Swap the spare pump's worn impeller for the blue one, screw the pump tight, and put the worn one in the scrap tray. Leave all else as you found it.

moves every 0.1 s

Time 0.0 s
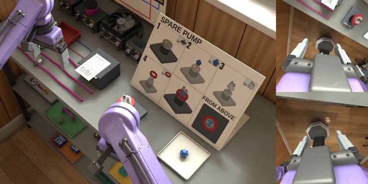C552 R494719353500600500589500455094e529685279 L439702433500600500589500455094e396687372

hold
B504500497
B514500490
B528500480
B541499470
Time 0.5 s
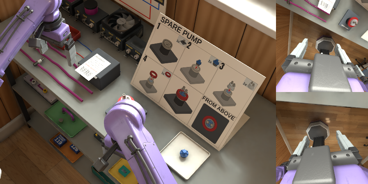C552 R499719356500600500588500452094e531685281 L446701437501600500588500452094e401686377

L504503503 B553498461
R502501501 B561497455
B567497453
B568497453
B566497454
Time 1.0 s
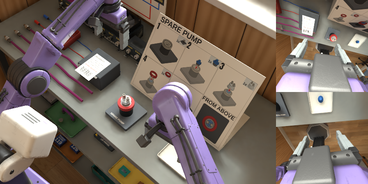C552 R527719369500600500579500438094e545685289 L488702458500600500579500438094e431687404

R500500499 B561498456
B552498463
B541499471
B527499480
B514500491
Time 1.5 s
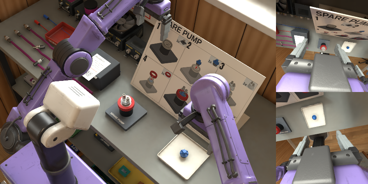C552 R547720375500600500572500430094e557685294 L517703468500600500572500430094e458687422

R497498500 L496498499
hold
R499499500
hold
hold
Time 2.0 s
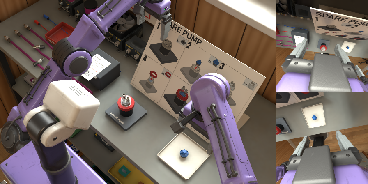C552 R546719375500600500572500430094e558685295 L517702468500600500572500430094e458686422

R500500500
hold
hold
hold
L496506493500506500482
L492513485500512500500
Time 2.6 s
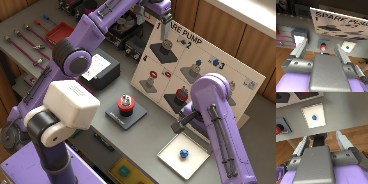C552 R546719375500600500572500430094e558685295 L517702467500600500571500430087e458686422

L486520477500518500500
L483524472500522500500
L481527470500524500500
L482528468500525500500
L481528468500525500500
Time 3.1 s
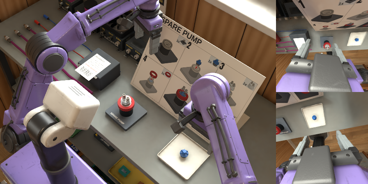C552 R546719375500600500572500430094e558685295 L511711458500600500550500413076e443672412

L482528467500525500500
L481528467500525500500
L482528468500525500500
L482528468500525500500
L482528468499525500500e464497507
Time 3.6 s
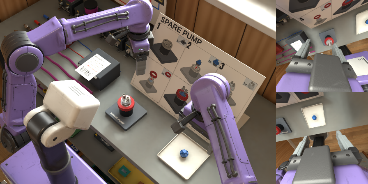C552 R546719375500600500572500430094e558685295 L504722446500600500520500402076e430667407

L482528467499525500500e462502519
L482528468499525500500e461507527
L482528469500525500500e465510529
L484528471500524500500e470514531
L488527478500519500500e478515532
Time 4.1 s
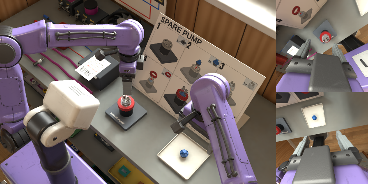C552 R546719375500600500572500430094e558685295 L497733434500600500487500401076e416669415

L492525486500513500500e486516531
L496518494500507500500e493512522
hold
hold
L500501499
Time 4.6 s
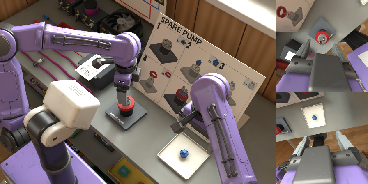C552 R546719375500600500572500430094e558685295 L495739431500600500476500403076e412673423

hold
hold
L500507500e500505508
L500515500e500510516
L499525500e500515524
L499531500e501517526
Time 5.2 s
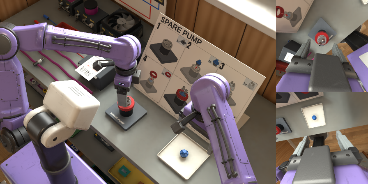C552 R546719375500600500572500430094e557685295 L495743430500600500476500403076e413675426

L499532500e502515522
L500530500
L500525500
L500520499
L500513500
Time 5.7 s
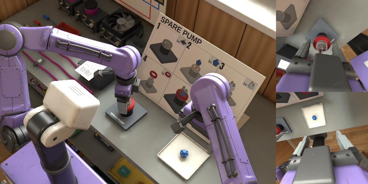C552 R546719375500600500572500430094e558684295 L495753430500600500476500403076e414679432

hold
hold
hold
hold
L500500500500500500460
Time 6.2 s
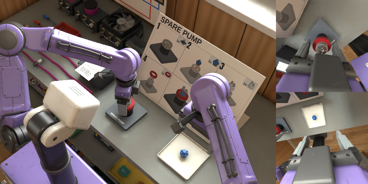C552 R546719375500600500572500430094e558684295 L495755430500600500476500403076e414679433

L500499500500500500460
L500499499500500500460
L500500499500500500490
L500500499500499500490
L500500499500495500490
L499500499500488500500
L499499499500476500500
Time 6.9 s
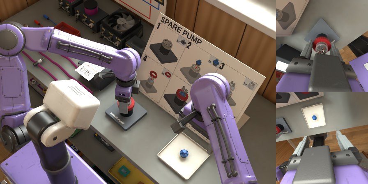C552 R546719375500600500572500430094e558684295 L495755430500600500481500402059e414679432

L499499500500465500500e502493490
L499499499500450500500e502496494
L500499499499438500500e501499498
L500499499499430500500e501497496
L500499499499427500500e501497496
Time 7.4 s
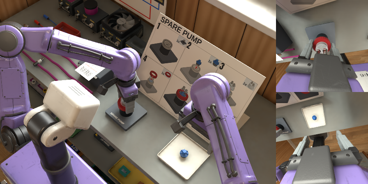C552 R546719375500600500572500430094e558685295 L495755430500600500548500412059e415677430

L500499499500426500500e500498497
L500499499500425500500e499500500
L500499499500425500500e499500501
L500499499500425500500e499500501
L500499499500425500500e500498498
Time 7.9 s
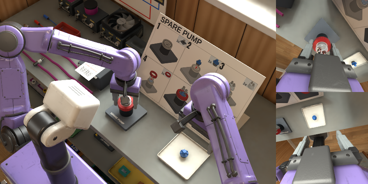C552 R546719375500600500572500430094e557684295 L495755430500600500599500490059e415677429

L500499499500426500500
L500499499500432500500e504486479
L500499500500442500500
L500499500500460500500
hold
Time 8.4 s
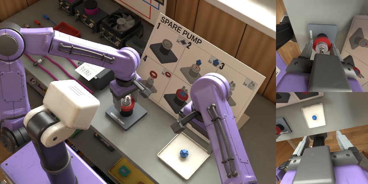C552 R546719375500600500572500430094e558685295 L495755430500600500578500562059e416673423

hold
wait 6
L500499499
hold
hold
L500499499500500500510
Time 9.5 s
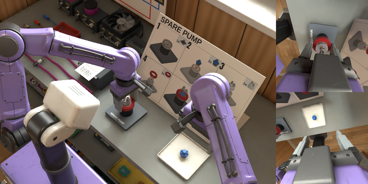C552 R546719375500600500572500430094e558685295 L495755430500600500575500566059e417672421

hold
hold
hold
L499500501500507500500
L499500500500519500500e495507512
L499500500500536500500
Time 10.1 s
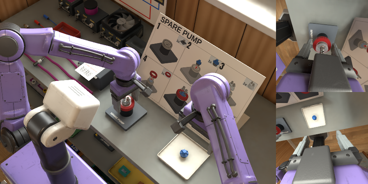C552 R546719375500600500572500430094e558685295 L495755430500600500579500562069e416672422

L500500500500553500500e491520530
L500500500500565499500
L500500500500572500500e492527536
L500500500500574500500
L500500501500575500500e496529532
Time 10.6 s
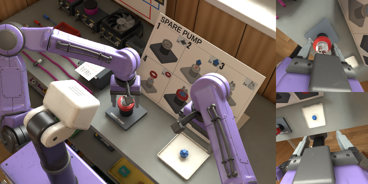C552 R546719375500600500572500430094e558685295 L495755430500600500599500488069e414680434

L500500501500575500500
L500500501500575500500e498530527
L500500500500575500500
L500500500500575500500
L500500500500575500500e501527521
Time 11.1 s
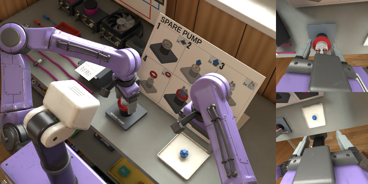C552 R546719375500600500572500430094e557685295 L495755430500600500545500411069e413691444

L500500500500575500500
L500500500500575500500
L500500500500575500500e503525516
L500500500500575500500
L500500500500575500500e504526514
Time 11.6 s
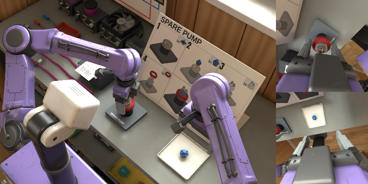C552 R546719375500600500572500430094e558684295 L495755430500600500451500413069e414700450

L500500501500575500500
L500500500500575500500
L500500500500575500500e505523510
L500500500500575500500
L500500500500575500500e506526510
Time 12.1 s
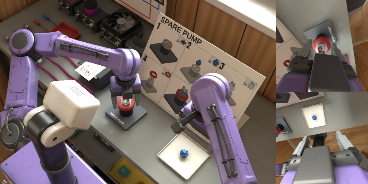C552 R546719375500600500572500430094e558685295 L495755430500600500400500493069e415709454

L500500500500575500500
L500500500500575500500
L500500500500575500500e507524507
L500500500500575500500
L500500500500575500500
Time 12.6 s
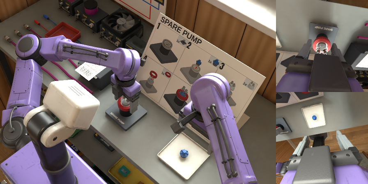C552 R546719375500600500572500430094e558684295 L495755430500600500438500579069e418718457

L500500500500571500500e508524505
L500500500500564500500
L500501500500549500500
L500500500500531500500
L500500500
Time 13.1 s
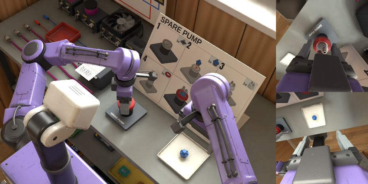C552 R546719375500600500572500430094e558684295 L495755430500600500511500599069e420725459

hold
hold
hold
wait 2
L500500500500500500460
L500500500500500500460
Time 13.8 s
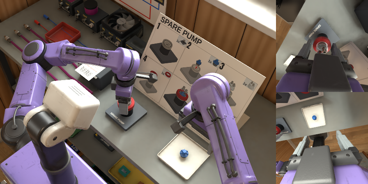C552 R546719375500600500572500430094e558684295 L495755430500600500516500599065e421726459

L500500500500500500460
L500500499500500500490
L500500499500498500490
L500500499500487500490
L500500499500473500500
L500500499500454500500e494486498
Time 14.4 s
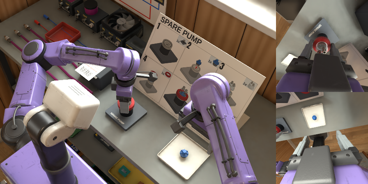C552 R546719375500600500572500430094e558684295 L495755431500600500507500600059e420725459

L500500499500440500500
L500500499500431500500
L500500499500426500500e492478495
L500500499500425500500
L500500499500424500500
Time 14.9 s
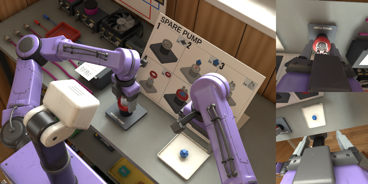C552 R546719375500600500572500430094e558684295 L495755430500600500430500572059e418717457

L500500499500424500500e493477493
L500500499500424500500
L500500499500424500500
L500500499500424500500e494478491
L499500499500424500500
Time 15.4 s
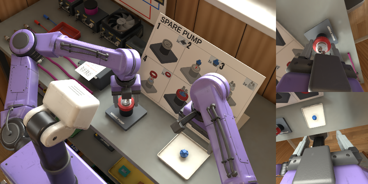C552 R546719375500600500572500430094e558684295 L495755430500600501402500482059e415708454

L499500499500424500500
L499500499500424500500e495477488
L499500499500424500500
L499500499500424500500e496478487
L499500499500424500500
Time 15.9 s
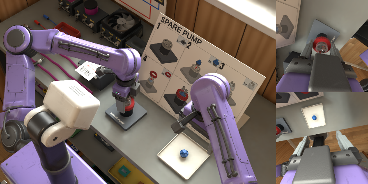C552 R546719375500600500572500430094e557685295 L495755430500600500461500408059e414699449

L499500499500425500500
L499500499500425500500e498475483
L499500499500424500500
L499500499500424500500
L499500499500424500500e500473477
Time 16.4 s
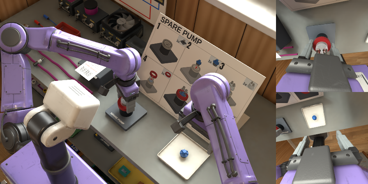C552 R546719375500600500572500430094e558684295 L495755430500600500555500416059e413689443

L499500499500424500500
L499500499500424500500e502474473
L499500499500424500500
L499500499500424500500e505473467
L499500499500426500500
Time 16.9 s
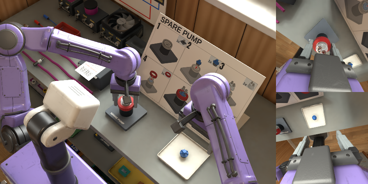C552 R546719375500600500572500430094e557685295 L495754430500600500600500499059e414679432

L500500499500432500500e508476467
L500500499500442500500
L500500499500460500500
L500500499500477500500
hold
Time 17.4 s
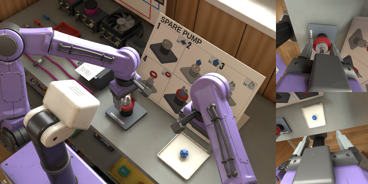C552 R546719375500600500572500430094e558684295 L495754430500600500577500564059e416672422

hold
hold
hold
L500500499500500500510
hold
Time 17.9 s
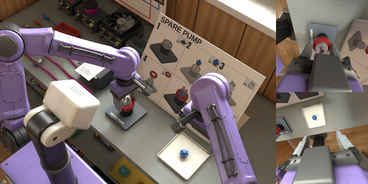C552 R546719375500600500572500430094e558685295 L495754430500600500575500566063e417672421

hold
hold
L499500501500502500500
L499500500500513500500
L500500500500527500500e495510517
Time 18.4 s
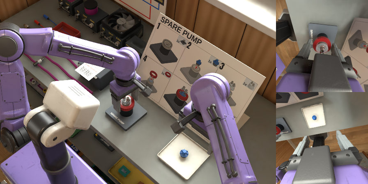C552 R546719375500600500572500430094e558685295 L495754430500600500578500562069e416672422

L500500500500546500500
L500500500500560500500e492523533
L500500500500569500500
L500500500500573500500e493528535
L500500500500574500500
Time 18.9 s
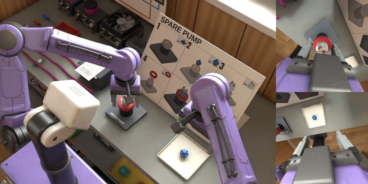C552 R546719375500600500572500430094e557685295 L495754430500600500599500488069e414679432

L500500501500575500500e496530532
L500500501500575500500
L500500500500575500500e499529526
L500500500500575500500
L500500500500575500500e501528521
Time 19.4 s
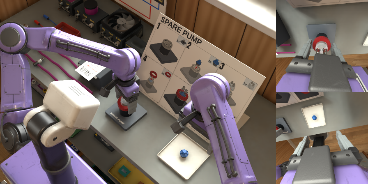C552 R546719375500600500572500430094e558685295 L495754430500600500545500411069e413690443

L500500500500575500500
L500500500500575500500e503527518
L500500500500575500500
L500500500500575500500
L500500500500575500500e505524514
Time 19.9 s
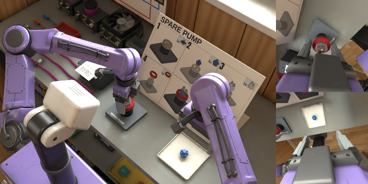C552 R546719375500600500572500430094e557685295 L495754430500600500451500413069e413699450

L500500500500575500500
L500500501500575500500e505525513
L500500501500575500500
L500500500500575500500e506524510
L500500500500575500500
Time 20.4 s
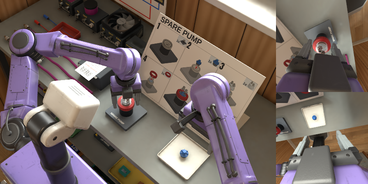C552 R546719375500600500572500430094e558684295 L495754430500600500400500492069e415708454

L500500500500575500500
L500500500500575500500e506524508
L500500500500575500500
L500500500500576499500
L500500500500576499500e507525506
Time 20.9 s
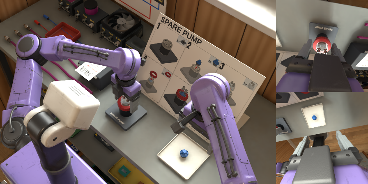C552 R546719375500600500572500430094e557685295 L495754430500600500438500579069e418717457

L500500500500574500500
L500501500500567500500
L500500500500558500500e506521504
L500500500500540500500
hold
